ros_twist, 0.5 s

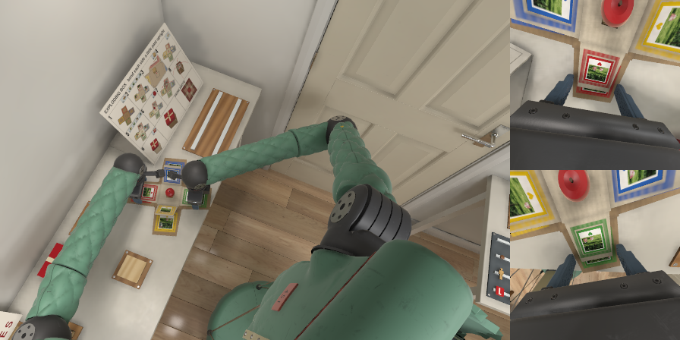R 520 -275 826, 0 0 -100, 41 -91 0, 76. L 703 -192 825, -1 0 -100, -41 91 0, 76. Base. Camera 270 60 2076, 9 -39 -92, -87 -48 12

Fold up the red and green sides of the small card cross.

right_twist: {linear: {x: 0.000, y: -0.001, z: -0.022}, angular: {x: 0.00, y: 0.00, z: 0.00}}
right_gripper: {position: 0.076}
left_twist: {linear: {x: 0.000, y: -0.001, z: -0.022}, angular: {x: 0.00, y: 0.00, z: 0.00}}
left_gripper: {position: 0.076}
cmd_vel: {linear: {x: 0.000, y: 0.000}, angular: {z: 0.000}}
